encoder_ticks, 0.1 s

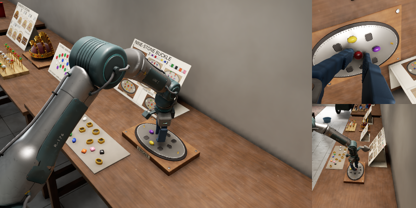R joints 1 44 83 10 45 39, 701 25 62, 14 13 -98, 71 68 19, 29. Torso joints 158. Base. Camera -77 -452 785, 71 46 -54, 58 -81 7
2054,2552,2996,2166,2557,2490,29,158,0,0,2048

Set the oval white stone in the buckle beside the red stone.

2007,2516,3026,2149,2546,2608,29,158,0,0,2048
